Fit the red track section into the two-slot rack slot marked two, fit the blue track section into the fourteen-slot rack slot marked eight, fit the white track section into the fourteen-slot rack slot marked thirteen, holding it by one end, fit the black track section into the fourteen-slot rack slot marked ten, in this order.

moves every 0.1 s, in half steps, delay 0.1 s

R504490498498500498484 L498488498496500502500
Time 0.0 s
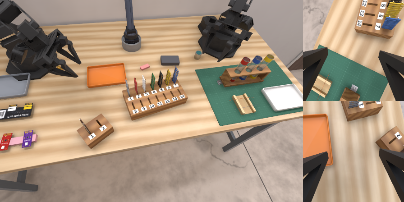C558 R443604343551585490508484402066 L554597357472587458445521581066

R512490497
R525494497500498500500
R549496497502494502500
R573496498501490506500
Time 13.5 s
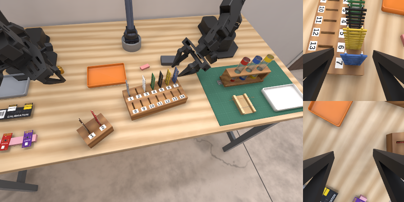C558 R432602333524595518566498425050 L529620359438572471459501591050

L500496498500498500460
L500496498500498500460
L500496498500498502460
L498496498498500502463
hold
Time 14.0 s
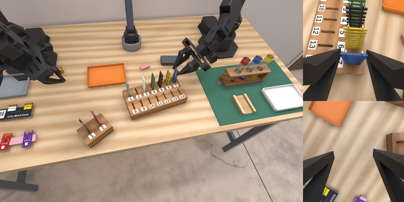C558 R432602333524595518566498425050 L529620359438573471458500591030

hold
hold
hold
L496470496498500502500
L494446495496500504500
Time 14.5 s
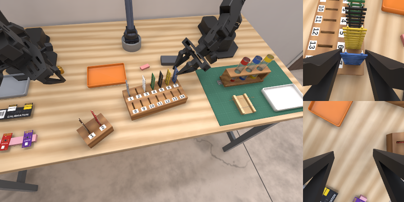C558 R432602333524595518566498425050 L529621359438573471459501591029

L492426495
L490412495493502505500
L493410493
L495414489
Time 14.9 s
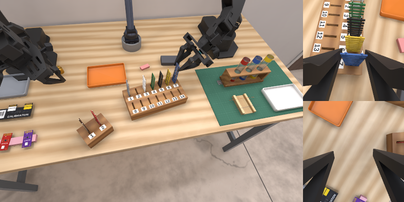C558 R432602333524595518566498425050 L529613359438573472458499591029

L501426472496504504500
L505442452498504504500
L504460426502506504500
L494478409506508505500
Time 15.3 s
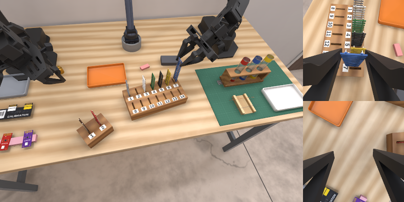C558 R432602333524595518566498425050 L529605355436572473460499592029

L466484406507510507500
L437484413509510507500
L410484426509514507500
L392484438509516507500
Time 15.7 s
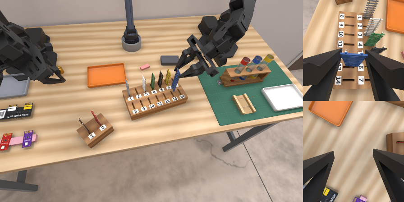C558 R432602333524595518566498425050 L524605341434572480464493593029

L382486443509518507500
L379486446509518507500
L381484447509516507500
L387482449507514507500
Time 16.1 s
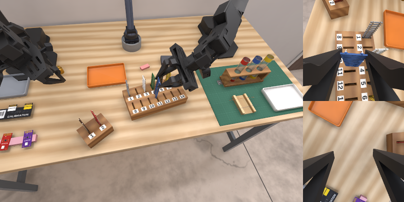C558 R432602333524595518566498425050 L506605332431572492473485595029

L400482457503512506500
L417482467501510506500
L440486477500506504500
L462490484500504502500
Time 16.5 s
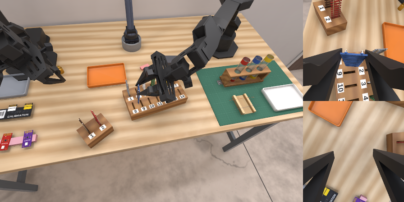C558 R432602333524595518566498425050 L491606325429570499479480596029

L477492489500502502500
L487492493
L492486495498500502500
L494482497
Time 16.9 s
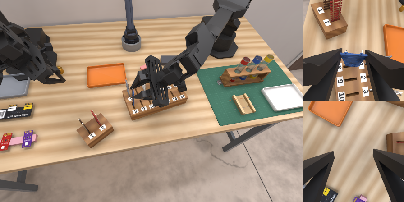C558 R432602333524595518566498425050 L488608323429571501480478596029

hold
hold
L496484498500498502500
L500488496502496502500
L500492496502496502500
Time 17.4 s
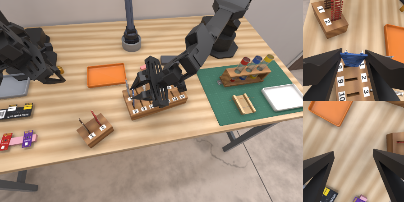C558 R432602333524595518566498425050 L488608323430571501479478595029

L500494496502498502500
L500500496502498502500
L500504496502498502500
L500498496
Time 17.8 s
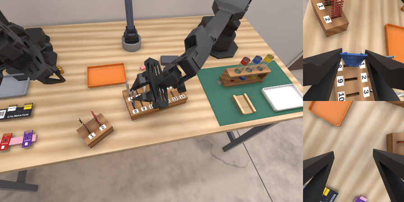C558 R432602333524595518566498425050 L488610323430571502478476595029

L500494496500498502500
hold
hold
L495472493498492502500
L491458493498484500500
